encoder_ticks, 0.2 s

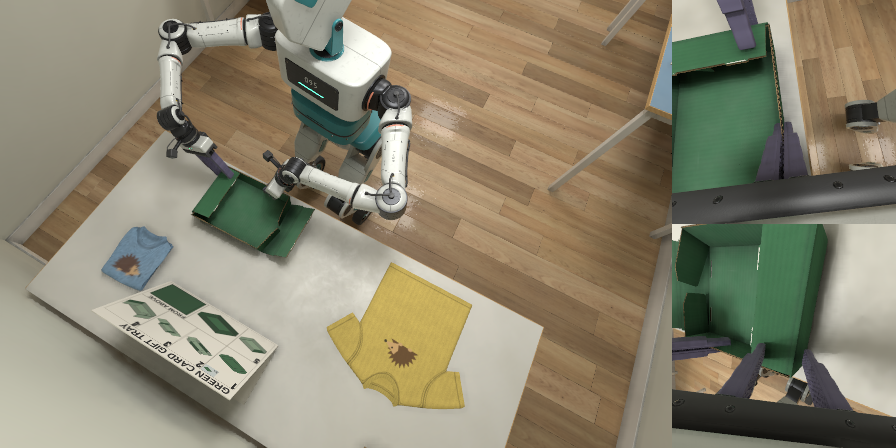R joints 90 50 -94 96 -68 71 32, 469 -152 71, -7 44 -90, 15 -89 -44, 57. L joints 85 37 -96 116 -100 54 0, 411 -2 37, 12 -48 -87, -98 -17 -4, 2. Torso joints 280. Base. Camera 748 524 1196, -30 -20 -93, -60 80 3
3076,2616,974,3138,1272,2855,2412,57,3012,2467,952,3368,907,2661,2046,2,280,0,0,2048

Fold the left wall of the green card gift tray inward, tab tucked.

3077,2605,957,3139,1258,2847,2423,53,3004,2465,948,3362,905,2654,2039,0,283,0,0,2048
